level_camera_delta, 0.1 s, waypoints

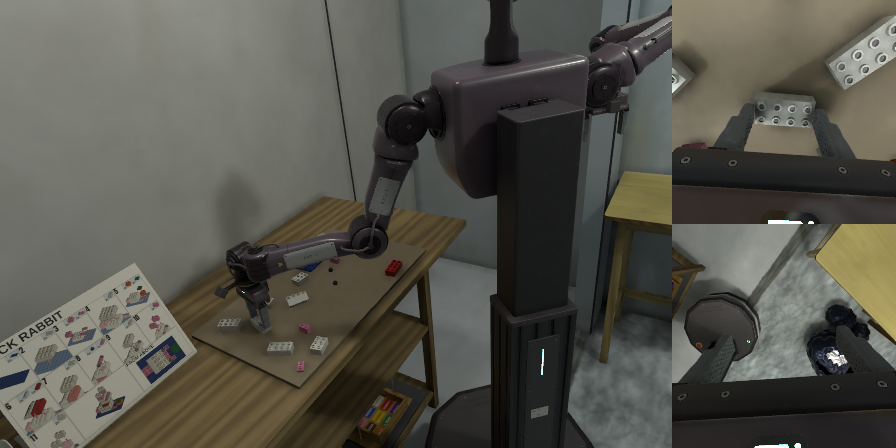R 765 565 1458, 0 100 0, 99 0 15, 110. L -349 821 1073, 0 100 0, -63 0 77, 63. Base. Camera 864, -7 46 89, 99 15 0

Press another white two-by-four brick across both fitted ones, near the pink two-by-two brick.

R501500500500500500500 L499500499500498500483 B500500500
